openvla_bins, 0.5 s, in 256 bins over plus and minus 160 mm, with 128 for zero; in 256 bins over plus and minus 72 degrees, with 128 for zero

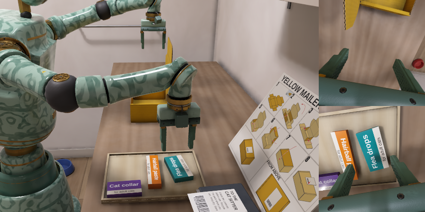R 51 111 862, -1 92 39, 98 -6 18, 68. L -29 -282 1418, -1 91 41, -100 0 -4, 85. Base. Camera 542, 1 -92 -40

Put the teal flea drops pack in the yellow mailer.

131 133 121 128 122 126 157 128 128 128 128 128 128 198 128 128 128
